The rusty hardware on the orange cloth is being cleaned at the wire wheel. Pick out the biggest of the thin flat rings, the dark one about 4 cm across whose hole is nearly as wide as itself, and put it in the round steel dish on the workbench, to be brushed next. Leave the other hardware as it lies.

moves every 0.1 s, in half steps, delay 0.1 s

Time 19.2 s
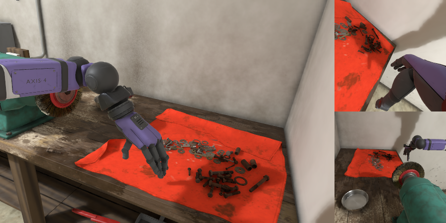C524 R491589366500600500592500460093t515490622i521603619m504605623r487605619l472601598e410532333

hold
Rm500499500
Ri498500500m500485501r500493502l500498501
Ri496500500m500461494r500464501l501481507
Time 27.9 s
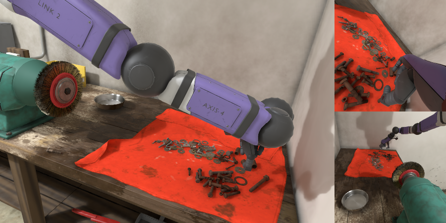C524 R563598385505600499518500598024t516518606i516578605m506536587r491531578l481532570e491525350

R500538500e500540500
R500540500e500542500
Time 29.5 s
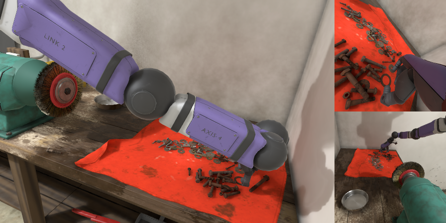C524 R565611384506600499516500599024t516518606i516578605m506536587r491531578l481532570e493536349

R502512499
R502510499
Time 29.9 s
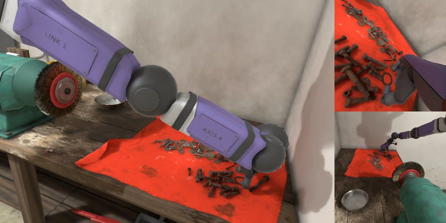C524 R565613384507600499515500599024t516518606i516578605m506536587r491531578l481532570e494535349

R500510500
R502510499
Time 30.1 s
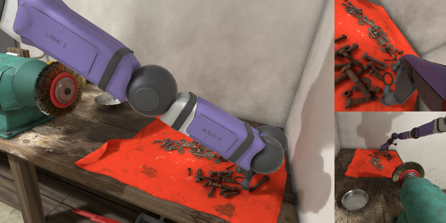C524 R565614384507600499515500599024t516518606i516578605m506536587r491531578l481532570e494534349

R500510500
R498512501
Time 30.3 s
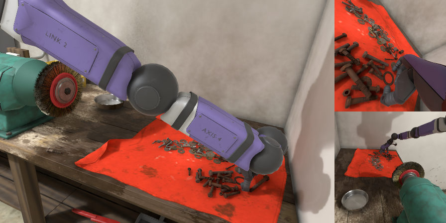C524 R565615384507600498515500599024t516518606i516578605m506536587r491531578l481532570e494534349

R500512500
R502510499
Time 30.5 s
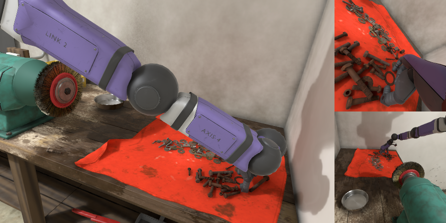C524 R565616384507600499515500599024t516518606i516578605m506536587r491531578l481532570e494534350

R500500500
hold
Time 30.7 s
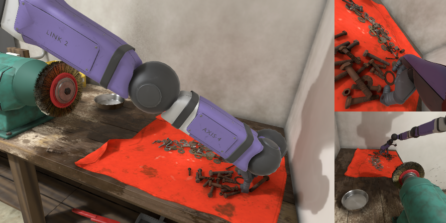C524 R565616384507600498515501599024t517518606i516578605m506536587r491531578l481532570e495533350

hold
hold
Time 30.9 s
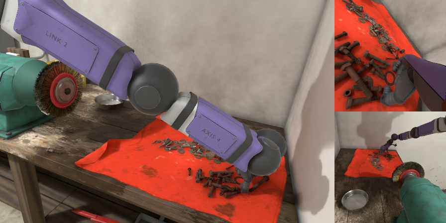C524 R565616384507600498515501599024t516518606i516578605m506536587r491531578l481532570e494534350

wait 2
R499502498t501502499i500497500
Rt501504498i501495500
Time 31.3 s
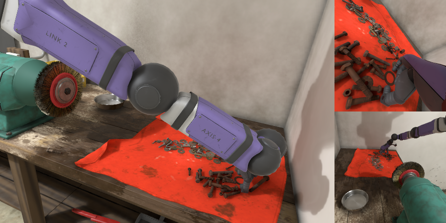C524 R565616384507600498515501599024t516518606i516578605m506536587r491531578l481532570e494534350

R500504500t501504498
Rt501504499i501495500
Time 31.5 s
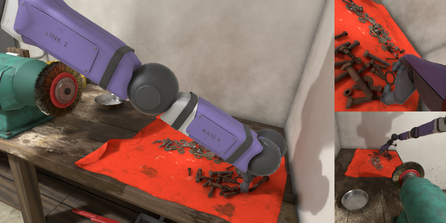C524 R565616384507600499515500599020t517521605i517576605m506536587r491531578l481532570e494534350

R499504498t500505499i500495500
Rt500505500i500495500
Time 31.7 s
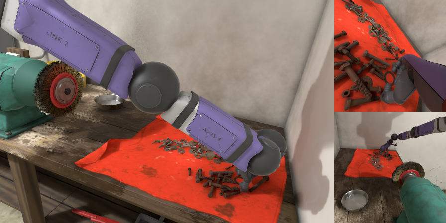C524 R565616384507600499515500599017t517523604i517574605m506536587r491531578l481532570e495533350

Ri500495500
Rt500498500
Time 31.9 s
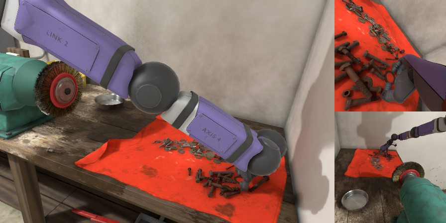C524 R565616384507600499515500599014t517525604i517573605m507536587r491531578l481532570e495533350

Rt500499500i500499500
Rt500502499i500497499m500500498r500500498l501500498
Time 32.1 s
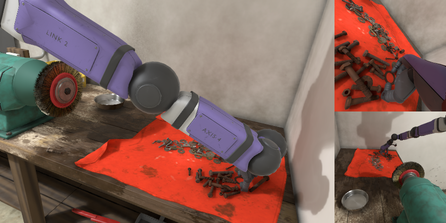C524 R565616384507600499515500599015t517524605i517572605m507536587r491531578l481532570e495533350

Rt500504499i500496499m500498496r500499496l502499496
Ri501495499m500498496r500499496
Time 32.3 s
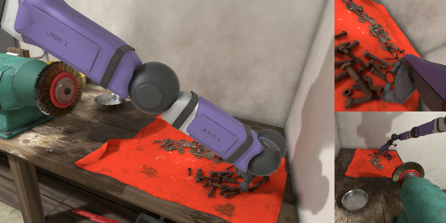C524 R565616384507600499515500599015t517524604i517572605m507536586r492531577l482532569e495533349

R497500499t501504499m500498496r500499496l502499496
R497490499m500498496r500499496l501499496e504478499
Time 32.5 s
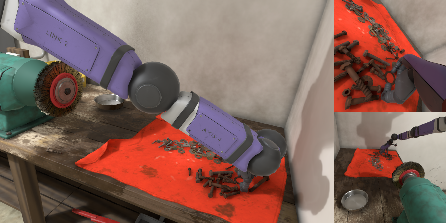C524 R565616384507600499515500599014t517524605i517572605m507534583r492530575l483531567e495533349

R497474499m500498496r500499496e504460499
R502454499t500505498m500499496r500499496l501500497e504444499
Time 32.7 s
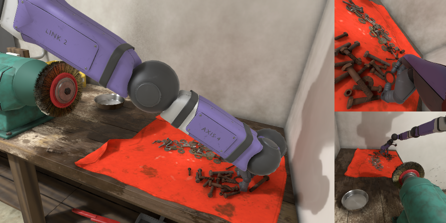C524 R564615384506600499515500599013t517524605i517571605m507533581r492530573l483531564e495532349

R500444500m500499496r500499496l501500497e499454498
R500436500e496458498
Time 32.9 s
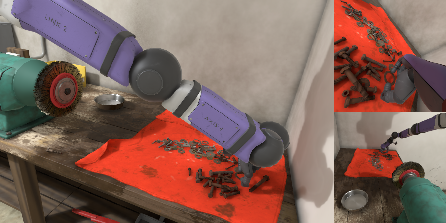C524 R565610384507600499515500599013t517524605i517572606m507532578r492529571l483530562e495527349

R500440500m500500497r500499496l500500498e497456499
R498450501e500452500
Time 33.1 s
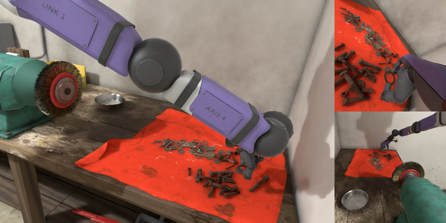C524 R565603384507600499515500599013t517524604i517572606m507532576r492529569l483530561e494523349

R498452501e502448499
R500450500m500500498r500501498l501501500e502448499
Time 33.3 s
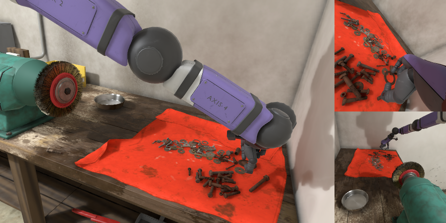C524 R565598384507600499515500599013t517524604i517572606m507532575r492528568l483530559e494518349

R500452500e502448499
R500462500e504442499
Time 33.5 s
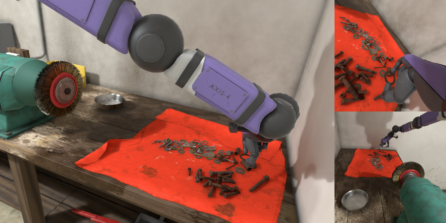C524 R565593384507600499515500599013t517524604i517572606m507532574r492529567l483531559e494513349

R500478500m500500499r499500497e507458500
hold
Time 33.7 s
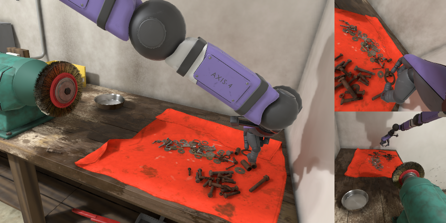C524 R565590384507600499515500599013t517524604i517572606m507532573r492529567l483531559e495507349

hold
hold
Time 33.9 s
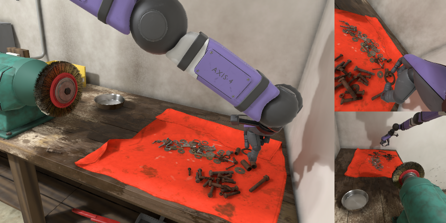C524 R565590384507600499515500599013t517524604i517572606m507532573r492529566l483531559e495505350

hold
hold
R490500521
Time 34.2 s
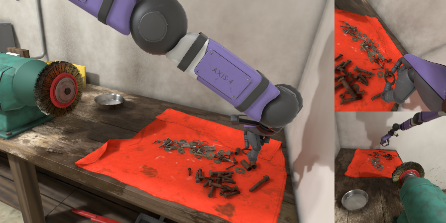C524 R565590384507600499515500599013t517524604i517572606m507532573r492529566l483531558e495505350

R476500544
R457504569
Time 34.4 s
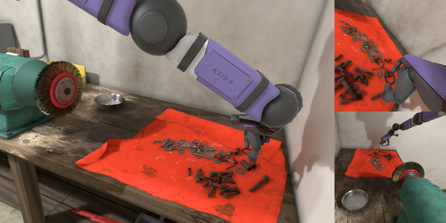C524 R565589385507600498515500599013t517524604i517572606m507532573r492529566l483531558e494507350

R450502581
R442504591
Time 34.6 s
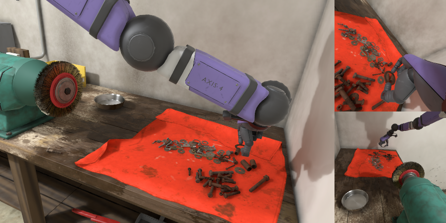C524 R561589391507600498515501599013t517524604i517572606m507532573r492529566l483531558e489515354

R437504597
R437502597
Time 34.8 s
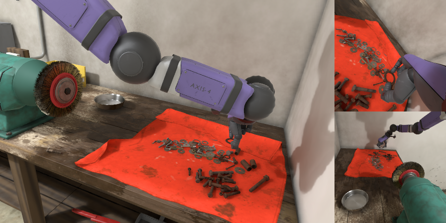C524 R555590400507600498515501599013t517524604i517572606m507532573r492529566l483531558e483523358

R436502595
R432504593
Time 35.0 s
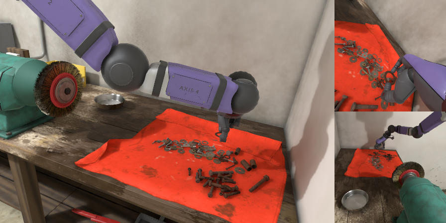C524 R549590410507600498515501599013t517524604i517572606m507532573r492529566l483531558e478529363

R430504590
R427504589
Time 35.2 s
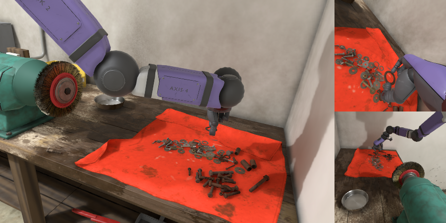C524 R542590419507600498515501599013t517524604i517572606m507532573r492529566l483531558e472534368

R427502589
R424502588502498499500
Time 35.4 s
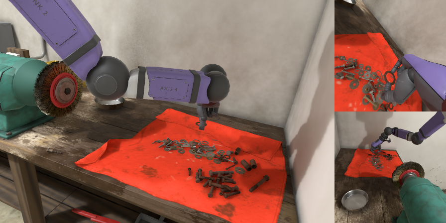C524 R534591428507600498515501599013t517524604i517572606m507532573r492529566l483531558e467537371

R423502587502496499500
R421504583501490502500
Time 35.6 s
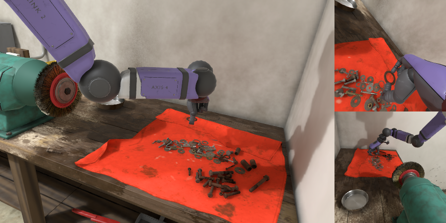C524 R527591437507600498515501599013t517524604i517572606m507532573r492529566l483531558e461540375

R420504582501486502500
R420504579502482499500
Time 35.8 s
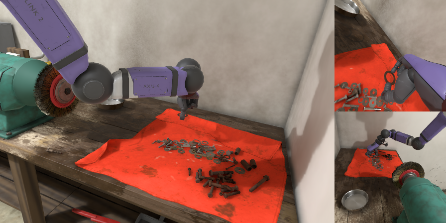C524 R519591445507600499512501599013t517524604i517572606m507532573r492529566l483531558e457542378

R415504578502482499500
R416502579500482500500
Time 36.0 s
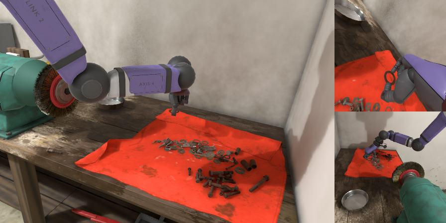C524 R511592453507600499506500600013t517524604i517572606m507532573r492529566l483531558e454544381

R415502578501482502500
R413504574501482502500
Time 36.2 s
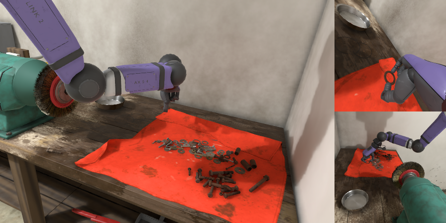C524 R502592461507600500500500600013t517524604i517572606m507532573r492529566l483531558e451544384

R410504571500482500500
R410502571500482500500
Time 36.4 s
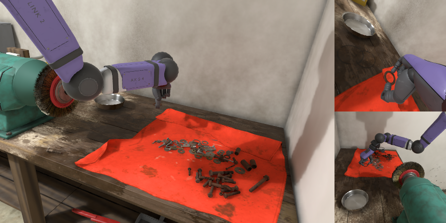C524 R494592469507600500494500600013t517524604i517572606m507532573r492529566l483531558e448545386

R410502571500482500500
R409502569503482501500
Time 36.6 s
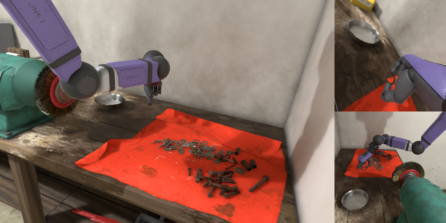C524 R484593476507600500487501599013t517524604i517572606m507532573r492529566l483531558e445545389

R405502567503480501500
R406502564500480500500
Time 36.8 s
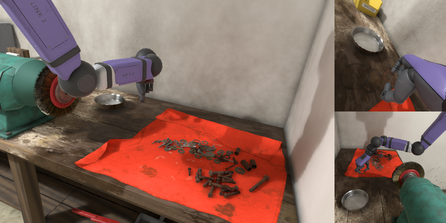C524 R475593483507600501481500598013t517524604i517572606m507532573r492529566l483531558e443545393

R406502564500482500500
R404502566500482500500
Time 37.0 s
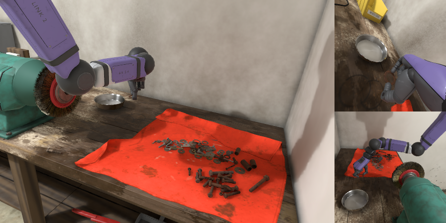C524 R466593489507600502474500597013t517524604i517572606m507532573r492529566l483531558e441544396

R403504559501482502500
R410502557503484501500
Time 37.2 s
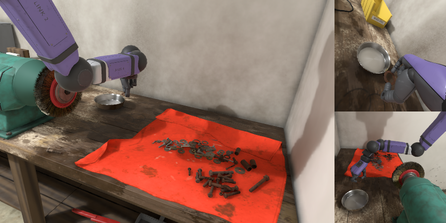C524 R456593496507600502468501595013t517524604i517572606m507532573r492529566l483531558e438544399

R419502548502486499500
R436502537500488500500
